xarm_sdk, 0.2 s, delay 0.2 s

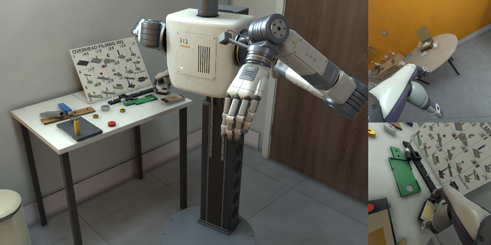R -389 -524 18, -5 -1 -100, 25 -97 0, 51, tips 15 12 124, 24 78 125, 6 78 125, -10 40 64, -21 39 58. L 520 347 433, 0 0 -100, -100 0 0, 96, tips 15 12 123, 21 -106 124, 4 -106 125, -13 -107 122, -28 -104 102. Base. Camera 1275 680 841, -76 -48 -45, -54 84 0
right.set_servo_cartesian([-388.7, -524.3, 17.6, 180.0, 3.1, 14.3])
right.set_gripper_position(451)
right.move_thumb(15.3, 12.4, 124.4)
right.move_index(23.7, 78.4, 125.5)
right.move_middle(6.2, 78.4, 125.3)
right.move_ring(-9.8, 40.2, 63.8)
right.move_little(-21.4, 39.4, 57.6)
left.set_servo_cartesian([519.6, 347.2, 432.9, -180.0, 0.0, -89.9])
left.set_gripper_position(850)
left.move_thumb(15.1, 12.0, 123.1)
left.move_index(21.1, -105.7, 124.2)
left.move_middle(4.0, -106.2, 125.3)
left.move_ring(-12.5, -106.9, 121.5)
left.move_little(-28.1, -104.4, 102.2)
base.move(0.0, 0.0, 0.0)

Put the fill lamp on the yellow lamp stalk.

right.set_servo_cartesian([-389.2, -524.4, 48.0, 180.0, 3.1, 14.3])
right.set_gripper_position(319)
right.move_thumb(16.6, 34.6, 120.8)
right.move_index(22.8, 65.9, 123.4)
right.move_middle(6.1, 66.3, 122.3)
right.move_ring(-9.8, 40.1, 59.2)
right.move_little(-20.5, 39.8, 54.8)
